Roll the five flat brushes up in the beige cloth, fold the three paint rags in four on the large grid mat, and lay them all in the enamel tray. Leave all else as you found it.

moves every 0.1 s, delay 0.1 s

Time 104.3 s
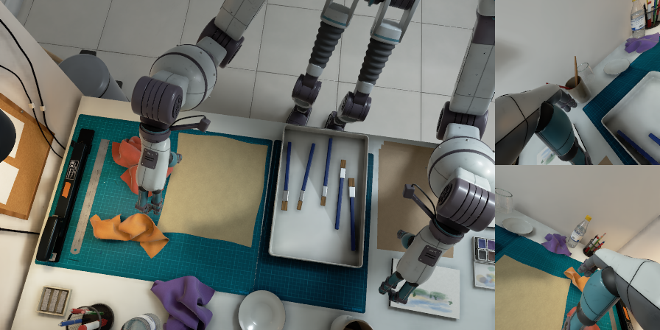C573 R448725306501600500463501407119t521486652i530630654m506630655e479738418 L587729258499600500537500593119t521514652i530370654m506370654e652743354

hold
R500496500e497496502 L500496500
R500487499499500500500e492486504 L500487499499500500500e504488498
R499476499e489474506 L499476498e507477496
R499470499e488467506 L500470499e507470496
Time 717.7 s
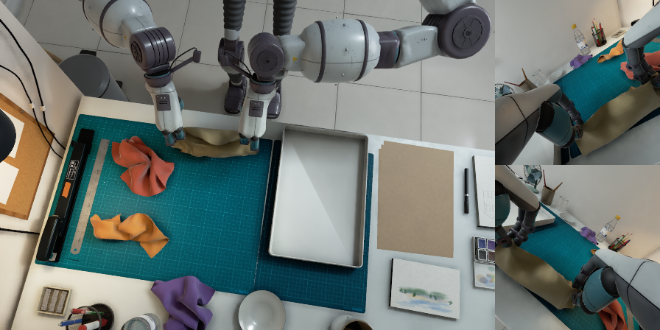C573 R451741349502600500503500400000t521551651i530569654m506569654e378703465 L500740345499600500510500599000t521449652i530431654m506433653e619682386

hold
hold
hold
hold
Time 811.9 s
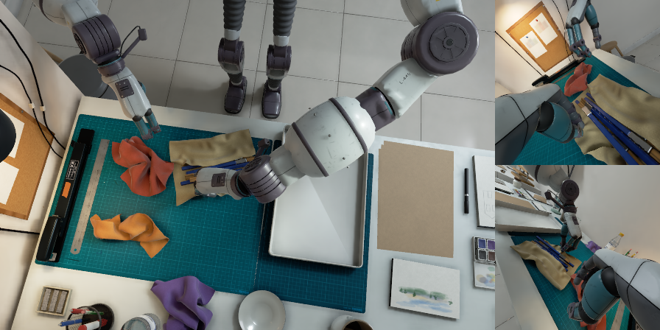C573 R432735354508599492536490407040t521527653i530588654m506588654e351671475 L475752309495600500600505492000t521448654i530436655m506436654e594659359

hold
hold
hold
hold
hold
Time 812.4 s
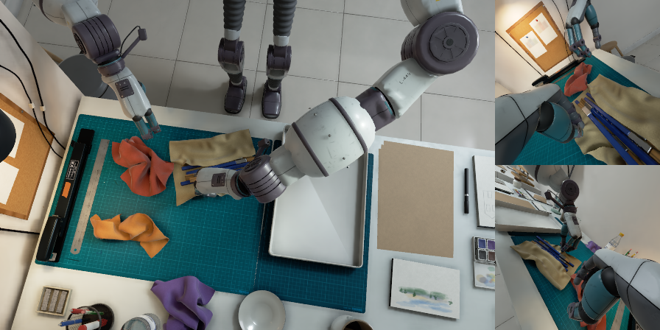C573 R432735354508599492536490407040t521527653i530588654m506588654e351671475 L475752309495600500600505492000t521448654i530436655m506436654e594659360

hold
R507503494506502502500t500502500i500499500m500499500
R513506488511505504500t500504500
R518507484514507505500t500502500m500499500
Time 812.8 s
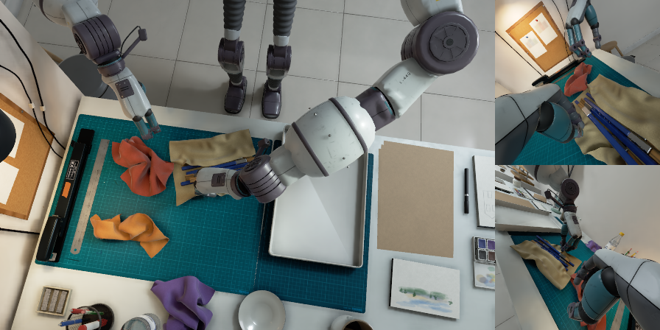C573 R432736353507600495535492407040t521527653i530588654m506588654e352672473 L475751310495600500600505492000t521448654i530436655m506436654e594659359

R518507483514507505500t500503500i500497500m500497500
R518506484514507505500t500503499i500498500m500499500
R517506485514507506500t500501500i500500501m500499500
R517506485513507506500t500501500i500498500m500498500
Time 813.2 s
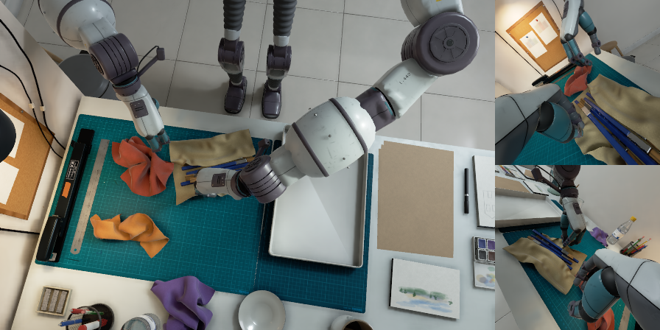C573 R439739347502599514526513404033t522531653i530585654m506585654e362684457 L475752309495600500600505492000t521448654i530436655m506436654e594659359

R516507484512506505500t500502500m500499500
R514509486508504503500t499500500m500499500
R512511488t500502500i500498500m500499500
R511513491t500506499i500496499m500498499
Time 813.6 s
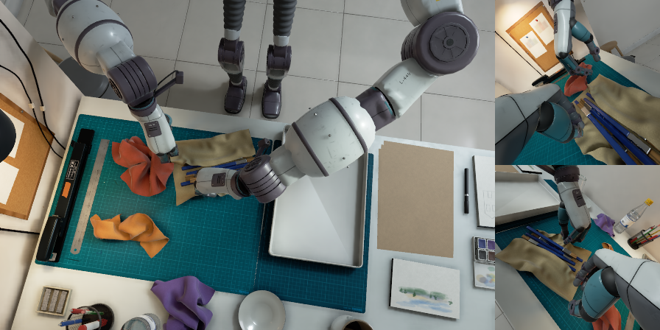C573 R446742342497595530516530406031t522533653i530584654m506584654e372690441 L475752309495600500600505492000t521448654i530436655m506436654e594659360

R511512491500500501500t500501500i500499500m500499500
R511513490t500498500i500501500
R510513490
R507511495
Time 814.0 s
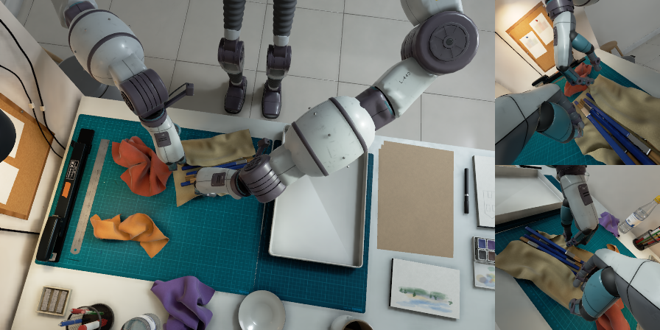C573 R450747338497595531516531406027t521535653i530582654m506583654e378693437 L475751310495600500600505492000t521448654i530436655m506436654e594659360

R504508500
R501507504
R501506505
R501505506e496499504
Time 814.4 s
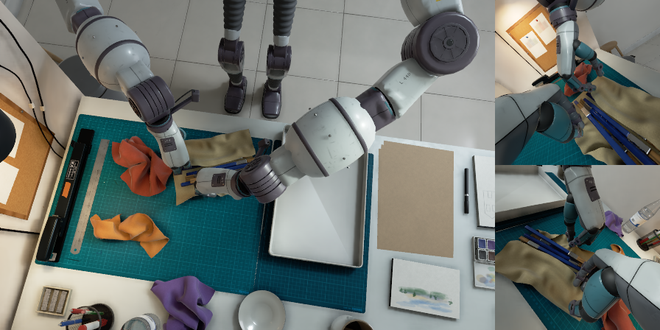C573 R452751337496595531516531406030t521533653i530583654m506583654e380695436 L475751309495600500600505492000t521448654i530436655m506436654e594659359

R501503507
R501502509
R501502510
R501502510
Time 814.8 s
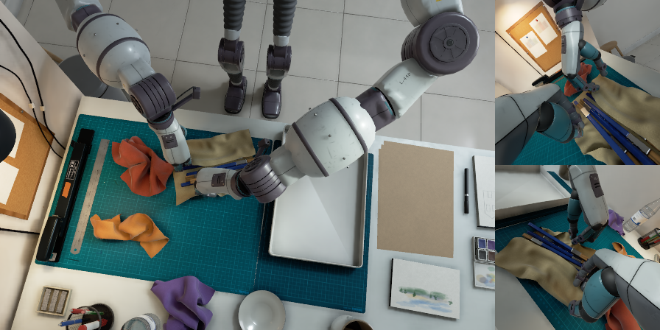C573 R453752340496595531516531406030t521532653i530583654m506583654e379695438 L475752309495600500600505492000t521448654i530436655m506436654e594659359

R500501510
R500501510
R500500511
R500500511
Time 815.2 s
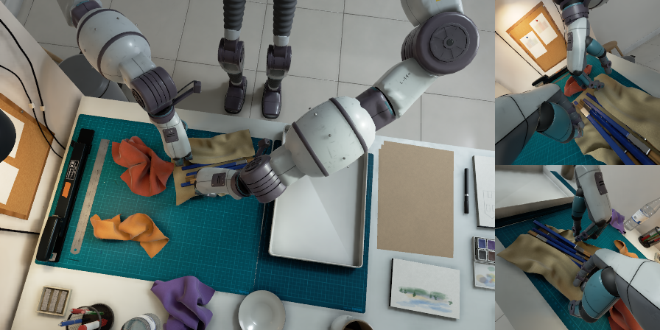C573 R453753344496595531516531406030t521532653i530583654m506583654e377695441 L475752309495600500600505492000t521448654i530436655m506436654e594659359

R500500511
R500500510
R500501511
R500501511
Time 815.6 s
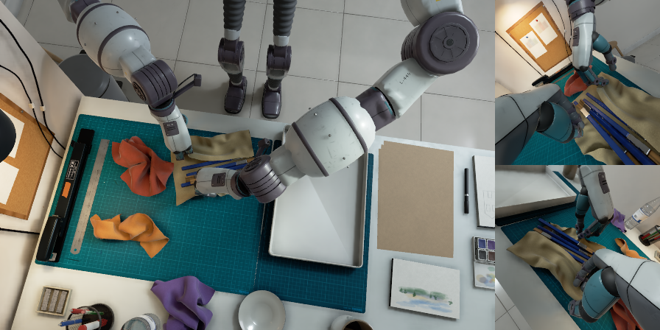C573 R453753349496595531516531406030t521532653i530583654m506583654e376695445 L475752309495600500600505492000t521448654i530436655m506436654e594659359

R500501512
R500500512
R500500512
R501500513
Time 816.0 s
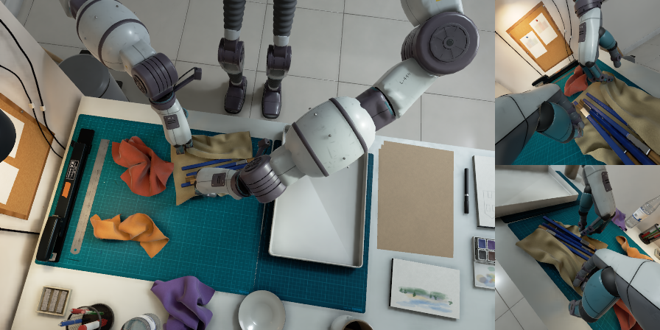C573 R453753353496595531516531406030t521532653i530583654m506583654e374694448 L475752309495600500600505492000t521448654i530436655m506436654e594659359

R501500512
R500501507
hold
hold
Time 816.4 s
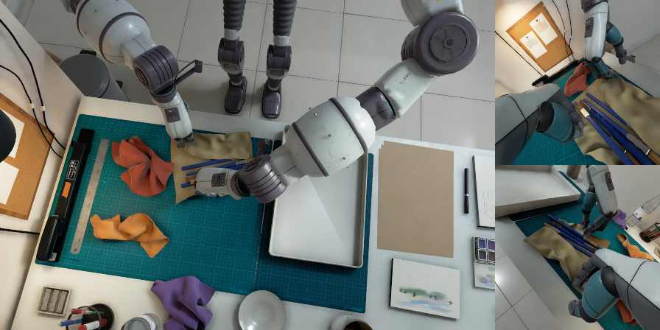C573 R453753358496595531516531406030t521532653i530583654m506583654e372694451 L475752309495600500600505492000t521448654i530436655m506436654e594659359

R500500500
hold
hold
hold
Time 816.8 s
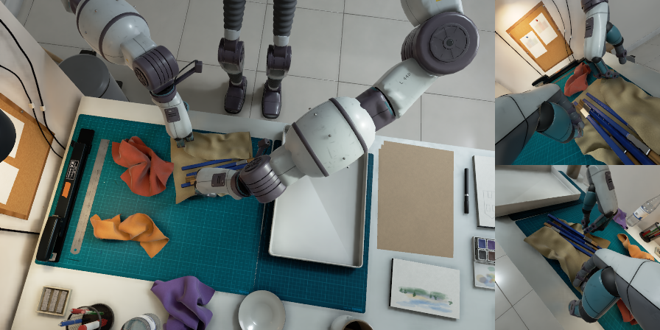C573 R453753358496595531516531406030t521532653i530583654m506583654e372694451 L475752309495600500600505492000t521448654i530436655m506436654e594659359

hold
hold
hold
hold
